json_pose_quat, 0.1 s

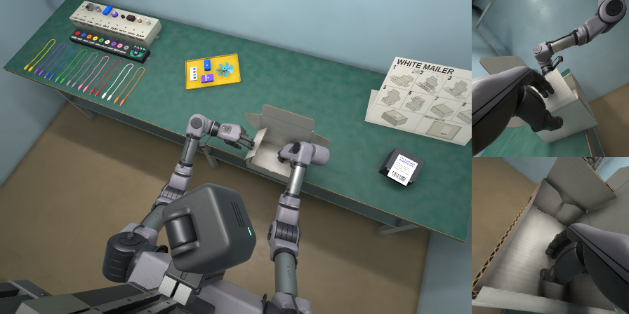R 599 -62 18, 0 -3 -100, 24 97 -3, 30, tips 15 24 124, 22 69 125, 5 69 125, -11 40 67, -27 37 60. L 568 127 112, 7 -57 -82, -9 82 -57, 52, tips 15 -14 124, 24 -80 125, 5 -80 125, -11 -40 66, -27 -37 59. Base. Camera 170 -109 1109, 31 23 -92, 39 -92 -10
{"right": {"position": [0.599, -0.062, 0.018], "rotation": [0.003, 0.121, 0.993, -0.015], "gripper": 0.030, "thumb": [0.015, 0.024, 0.124], "index": [0.022, 0.069, 0.125], "middle": [0.005, 0.069, 0.125], "ring": [-0.011, 0.040, 0.067], "little": [-0.027, 0.037, 0.060]}, "left": {"position": [0.568, 0.127, 0.112], "rotation": [0.018, -0.053, 0.953, -0.299], "gripper": 0.052, "thumb": [0.015, -0.014, 0.124], "index": [0.024, -0.080, 0.125], "middle": [0.005, -0.080, 0.125], "ring": [-0.011, -0.040, 0.066], "little": [-0.027, -0.037, 0.059]}, "base": [0.000, 0.000, 0.000]}

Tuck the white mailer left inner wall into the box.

{"right": {"position": [0.595, -0.065, 0.005], "rotation": [0.001, 0.123, 0.992, -0.027], "gripper": 0.035, "index": [0.024, 0.078, 0.128]}, "left": {"position": [0.566, 0.100, 0.096], "rotation": [0.005, -0.015, 0.961, -0.275], "thumb": [0.015, -0.013, 0.124], "middle": [0.005, -0.081, 0.125], "ring": [-0.012, -0.040, 0.065], "little": [-0.027, -0.037, 0.060]}}
